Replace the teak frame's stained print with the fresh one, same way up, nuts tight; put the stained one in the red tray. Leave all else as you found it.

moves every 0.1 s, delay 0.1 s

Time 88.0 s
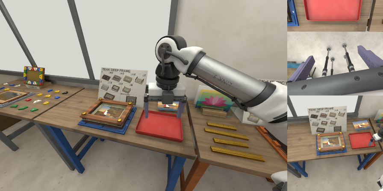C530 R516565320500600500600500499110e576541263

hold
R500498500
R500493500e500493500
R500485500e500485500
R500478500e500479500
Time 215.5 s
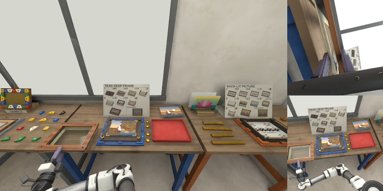C530 R376645337483498599501400498029e473646302

R501517500501500499500
R500508500
R500503499500500500500
R500503500
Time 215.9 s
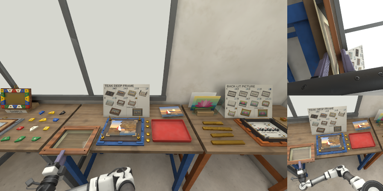C530 R376653337483500599500400499029e474648300

R500503500500500500500
hold
hold
hold
hold
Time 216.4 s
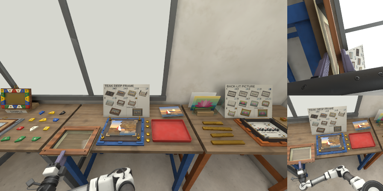C530 R376654337483499599501400499029e474648300

hold
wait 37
R500499500500500499511
hold
hold
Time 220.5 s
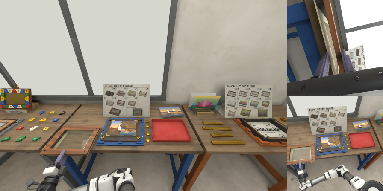C530 R376654337483500599500400500029e474648300

hold
R500501499
R501501492
R503500484
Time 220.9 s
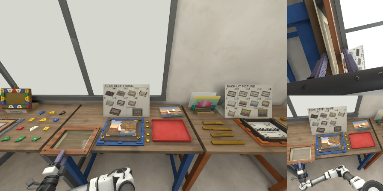C530 R376654337483500599500400500040e474649299

R503500478
R504498479500500500474
R505486483495500500500e502507492
R508472490489501500500e504508491
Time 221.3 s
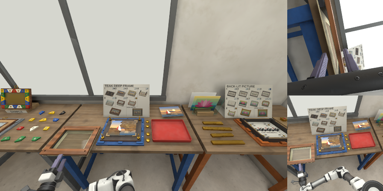C530 R377654330483500599500400500040e474650298

R520471503488502500500e514514487
R534480516492504500500e526515489
R545489525496505500500e536513494
R550493528498505500500e540509498
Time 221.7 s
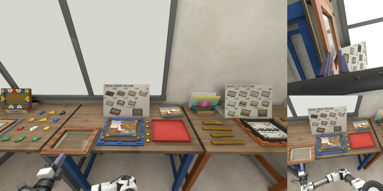C530 R385644330486514598500401514014e480655293

R552495529498505499500e542507498
R552495529498505499500e541505498
R552495529498506499500e540502498
R552496529498506499500e539500497
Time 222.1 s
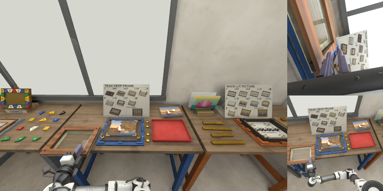C530 R406641342492518598500402518014e497658292

R551496528497505499500e539498496
R551498526495504499500e538498495
R549500522491503500500e534498494
R547504518486502500500
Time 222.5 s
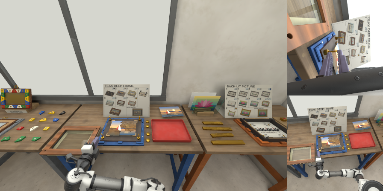C530 R427640353499522598500402522014e513658291

R545506514483501500500
R545507512481501500500
R545507511480501500500
R542506510481501500500
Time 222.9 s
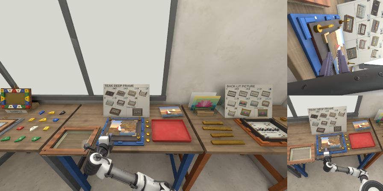C530 R446642359500543590500410543014e524657287

R528504506488500500500
R511502502495500500500
hold
R500500500
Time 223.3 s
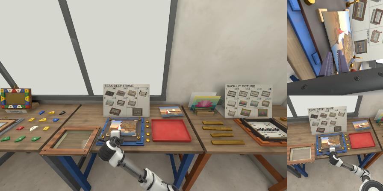C530 R458644362500558581500419558014e529657284

hold
R500504502
R500509503
R500513504
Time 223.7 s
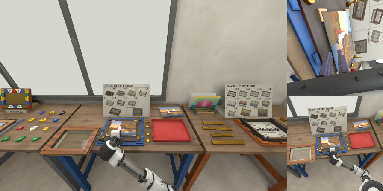C530 R458644362501558581500419558014e529657284

R500512504
R500508505
R500503506
R500502507
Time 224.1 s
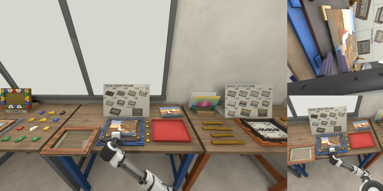C530 R458648364501558581501419558014e529658282

R500502508
R500502509
R500501509
R500500508506500500500
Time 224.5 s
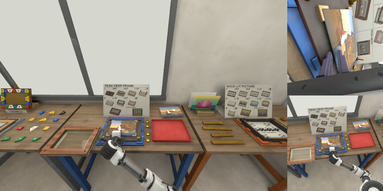C530 R458648366501559581500419559014e529657284

R501497507512500500500
R501495506516500500500
R500494505517500500500
R500494504517500500500
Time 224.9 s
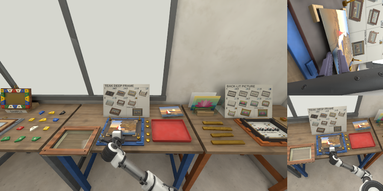C530 R458647369501547588501412547014e531657281

R500493503517500500500
R500493503517500499500
R500494503516500499500
R499496502511500500500
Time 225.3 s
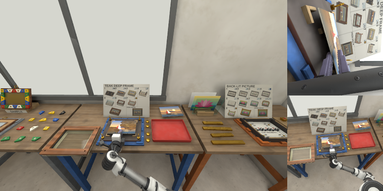C530 R458645370501525597500403525014e536657277

hold
hold
R500500500500499500486
hold
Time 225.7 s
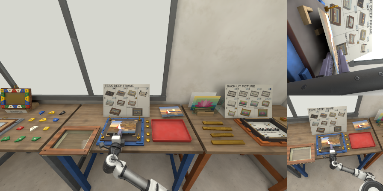C530 R458644371501515599500401515014e537657276

R501500500500500500500
hold
R500500500
hold
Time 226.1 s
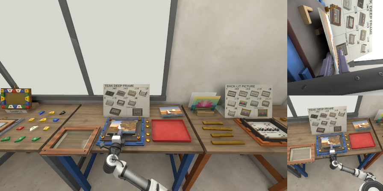C530 R458644371501515599500401515014e537657276

hold
hold
hold
hold
R500498497501500500500
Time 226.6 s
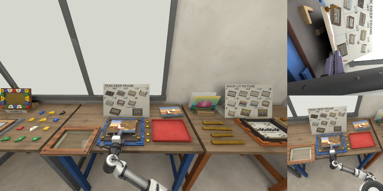C530 R458644371501516599500401516002e537657276

R500494495503500500500
R500484494506500500500
R502475496508500500500
R510474497507500500500
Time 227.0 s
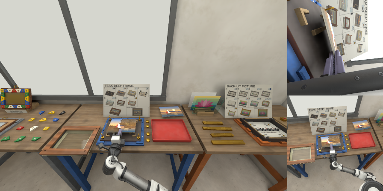C530 R458640369501510599500401510002e538657276

R522479498506500500500
R538488499
R550496500
R556500501
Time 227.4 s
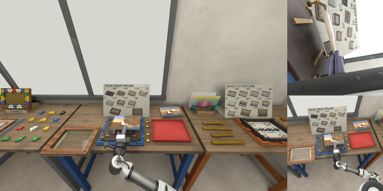C530 R469632368500503600500400503002e546653274

R556500500
R556500500499500500500
R557500500
R557500501499501500500
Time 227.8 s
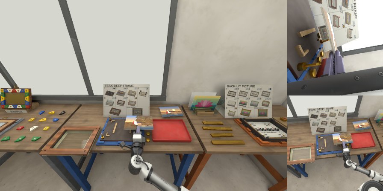C530 R492633368500504600500400504002e565641261

R556500501499501500500
R556500502498500500500
R556501504497500500500
R556501506496500500500
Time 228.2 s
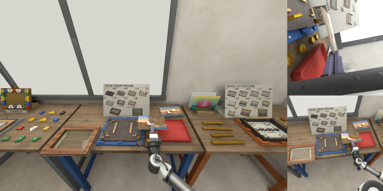C530 R518633369501507600500400507002e578625243

R556501507495500500500
R555501508494501500500
R552503508493501500500
R540511508490500500500
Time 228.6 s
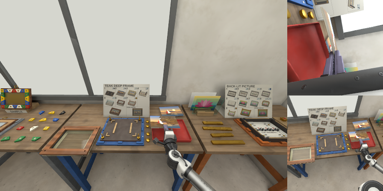C530 R538633372501514599500401514002e582614237

R526517507488500500500
R512513504491500500500
hold
hold
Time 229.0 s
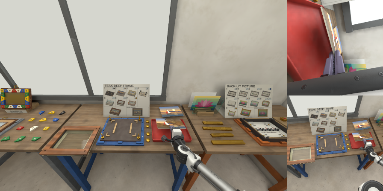C530 R547639374501527596501404527002e587600239

hold
R499506501497500500500
R500512502494500500500
R500516502493500500500
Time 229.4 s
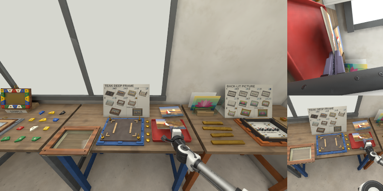C530 R547640374501530595501405530002e587599240

R500515501493500500522
R500510500
R500503500
Re501495501
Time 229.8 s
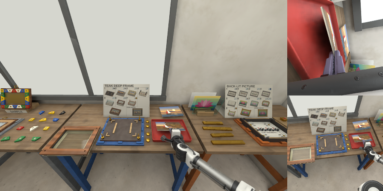C530 R547645374501537593501407537002e588594245

hold
hold
R500501500498500500500
R500504500492500500500
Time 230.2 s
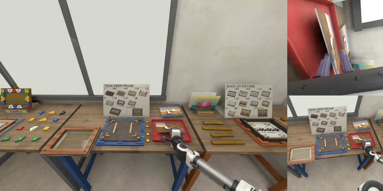C530 R547645374501537593501407537024e588593245

R500508500485500500500
R500509500481500500500
R500509500480500500500
R500509499480500500500
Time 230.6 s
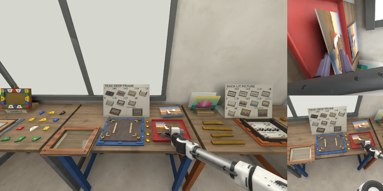C530 R547648374501555583501417555024e588576255

R500508498481500500500e476441539
R500506496482500500500e476452532
R500505494484500500500e477462525
R500505491488500500500e481471518
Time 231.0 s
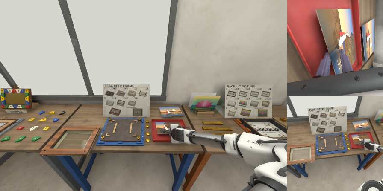C530 R547652373501575566501434575024e579553270

R500504489491500500500e485478511
R500501492
R500500496498500500500
R500501499
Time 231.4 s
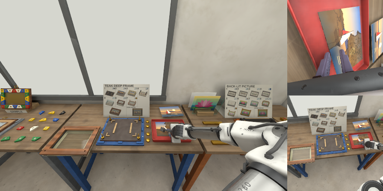C530 R547653370501581558501442581024e574544275

hold
hold
hold
Re503504498
Re510513492
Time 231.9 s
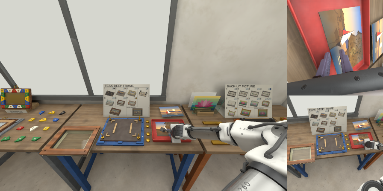C530 R547653370501582558500442582024e574544275

Re515522487
Re517527484
Re517531484
Re517533482
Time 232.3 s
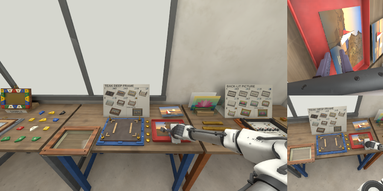C530 R547653370501582558501442582024e578551271

Re515535483
Re513538484
Re511540485
Re509543485
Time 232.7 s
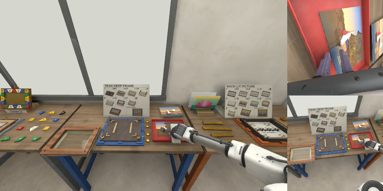C530 R547653370500582558500442582024e586569262

R500501500e507544485
hold
Re501545489
R500500500500500500500e499555487
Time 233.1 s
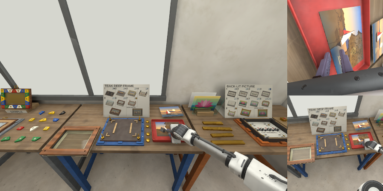C530 R547653370501582558500442582024e587580259

Re496555488
R500500500e493546492
Re490547494
Re487546496
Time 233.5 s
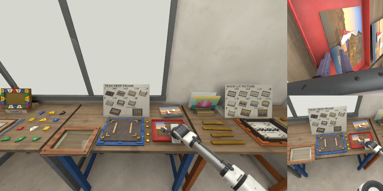C530 R547653370500582558500442582024e586601254

R500488501e491528501
R501470503
R504464512501500500500
R509473526503499500500
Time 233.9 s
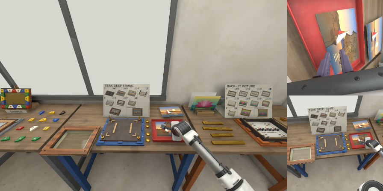C530 R547645370500581558500442581024e583612254

R514486539504498500500
R516494546505497500500
R518496549506497500500
R518497550507497500500
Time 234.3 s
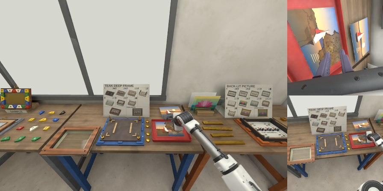C530 R553640386498578562498438578024e582608264

R519498550507497500500e491496530
R518499549506497500500
R517503544505498500500
R513511537504499500500
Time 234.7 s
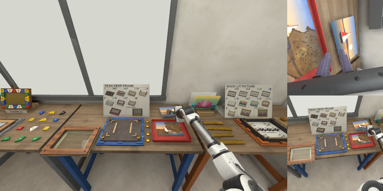C530 R560639407495573568495432573024e579607276

R511520530503500500500
R509526524
R506523515
R502513506
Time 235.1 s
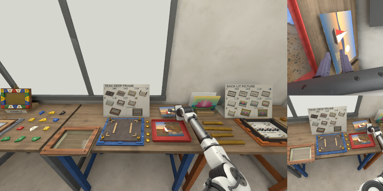C530 R565647418494571570495430571024e573609286

R501503501
hold
hold
hold
hold
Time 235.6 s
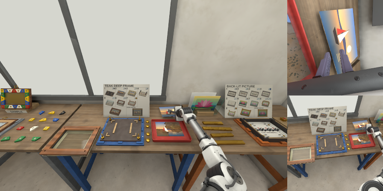C530 R565649419495571571495429570024e572611287

R500502501
R499504502
R499506503
R500506503
R500506503
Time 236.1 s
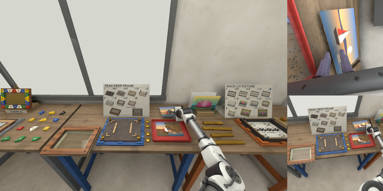C530 R565650420495571571495429570024e571611288

R499505503
R499505503
R500505503
R500504504
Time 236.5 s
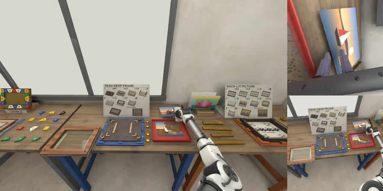C530 R564653421495571571495429570024e570612289

R500504504
R500504504e499496504
R500504504e498498505
R500500500e500501500
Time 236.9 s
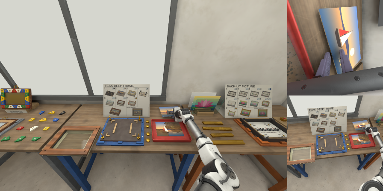C530 R565654423495571571495429570024e569612291

hold
hold
hold
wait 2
R500500504506500500500
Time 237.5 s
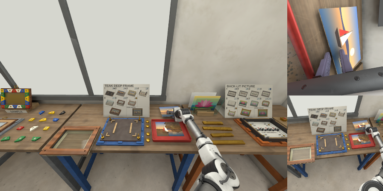C530 R564654423495571571495429571024e569612291

R500499507513500501500
R500499507516500501500
R499499507516500501500
R499496506515500501500
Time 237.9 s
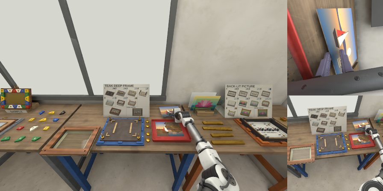C530 R564653425494560580496420560024e569617287

R499492505515500501500
R501489504514500501500
R500489503513500501476
R500493502508500501500
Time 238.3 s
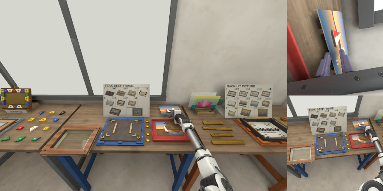C530 R564650427493542590497409542024e567625283

R500497501
hold
hold
hold
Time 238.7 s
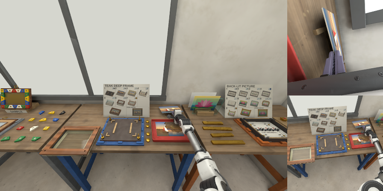C530 R564648427493536593497407535002e567626282

hold
hold
R500487499507500500500
R500473498514500501500
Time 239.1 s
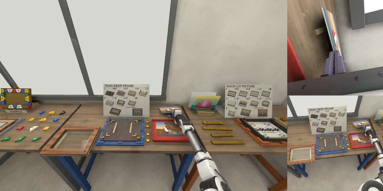C530 R564648427493535593498406535002e567627282

R500463496517500501500
R499464493517500501500
R498472482514500501500
R495481471510500501500
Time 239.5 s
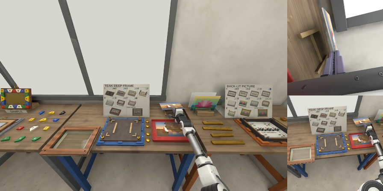C530 R564636426493515599499401515002e567631277

R493490458
R491496450
R491499446501499500500
R489500446
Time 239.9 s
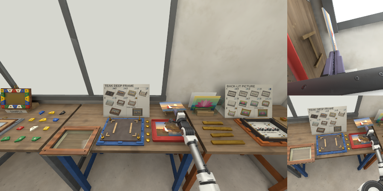C530 R562631410493506600499400506002e564642262

R485500450
R480500455
R472501463499500500500e469525470
R465501469498500501500e462528478
